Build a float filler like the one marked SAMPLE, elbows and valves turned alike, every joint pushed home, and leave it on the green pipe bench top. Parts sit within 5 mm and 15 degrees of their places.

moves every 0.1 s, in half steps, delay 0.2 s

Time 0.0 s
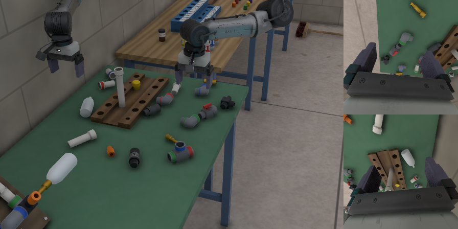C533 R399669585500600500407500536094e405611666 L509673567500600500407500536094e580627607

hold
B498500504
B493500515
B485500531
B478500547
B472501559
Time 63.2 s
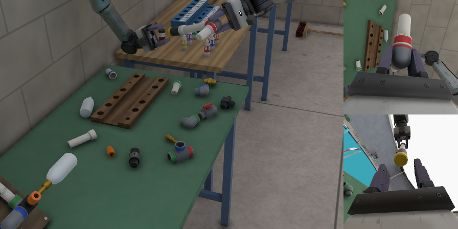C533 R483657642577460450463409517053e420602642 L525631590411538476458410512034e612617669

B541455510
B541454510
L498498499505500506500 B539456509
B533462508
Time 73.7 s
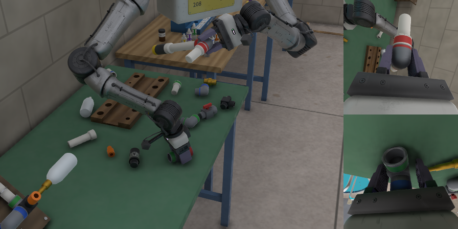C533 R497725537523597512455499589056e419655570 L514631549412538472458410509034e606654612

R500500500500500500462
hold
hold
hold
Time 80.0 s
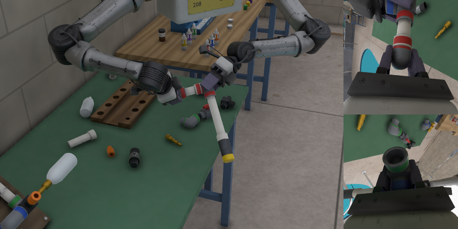C533 R493677555534571561479443579035e407635568 L517673555431548446510580559034e620654619

L506496502501504504519
hold
hold
hold
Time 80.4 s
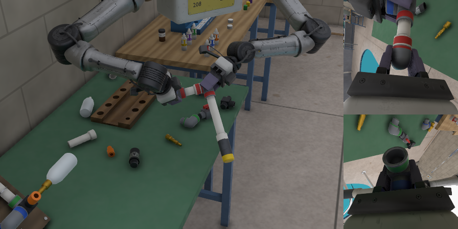C533 R493678555535571561478443579035e407635568 L517672555431549447510580560034e620653619

hold
hold
R501496498
L505496504
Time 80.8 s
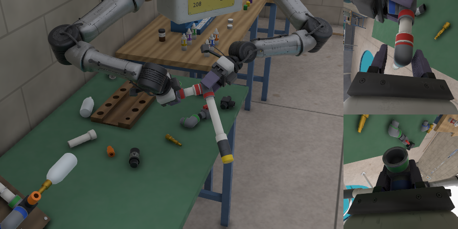C533 R492678555533571562478442578035e407635568 L517672555429547448510580559053e621653619

L512492510
L524484518
L531480522
L538476525
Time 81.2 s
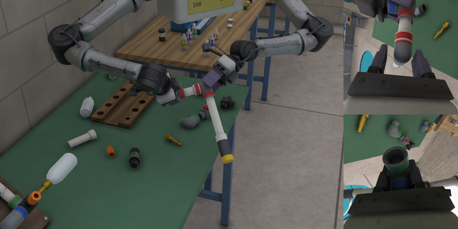C533 R492678555533571562478442578035e407635568 L519671556429547448510580559053e623652620

R499500496495500496500 L536476526
R486510479490504499500 L528480519
R469524459485508502500 L517486512
R445542428475514505500 L507494504
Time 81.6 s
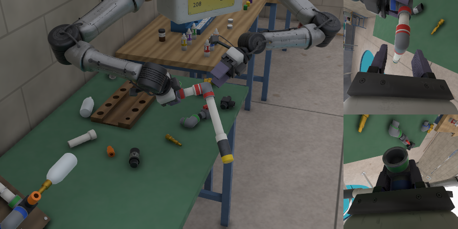C533 R492678555533572561478443579035e407635568 L526666562429547448510580559053e630650624

R427556406467518506500 L501498503
R416564394462522509500
R413566391459522510500
R413566391459522510500
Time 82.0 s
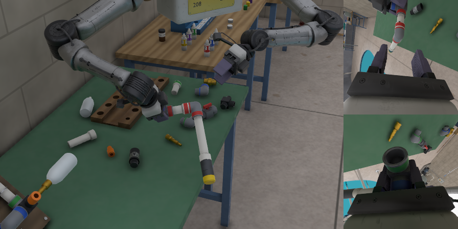C533 R480688540534582545490455589035e404632570 L528665563429547448510580559053e633648625

R413564391459522510500
R413564391458522512500
R416566394459520510500
R435566414466516508500
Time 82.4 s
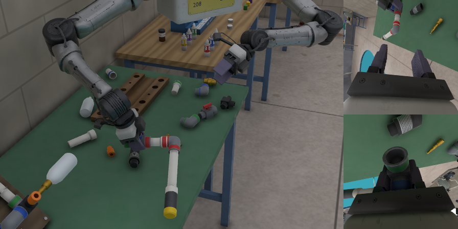C533 R462702518531593518508479597035e402631572 L528665563429547448510580559053e633648625

R453564441475510505500
R479560468485504502500
R492556487
R501542496
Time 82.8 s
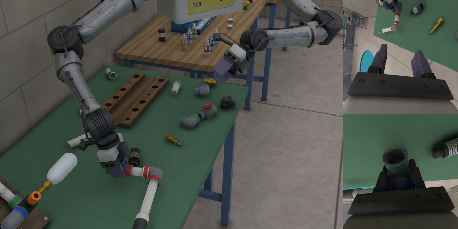C533 R450716503526597498519496598035e405637571 L528665563429547448510580559053e633648625

R501530498
R501514496
R499508497494502498500
hold
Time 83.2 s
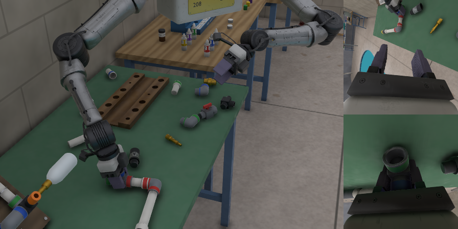C533 R450725502526597496519499598035e409643571 L528665563429547448510580559053e633648625

R501500498
R501500498
hold
Re499494496
Re499486491
Re498476485
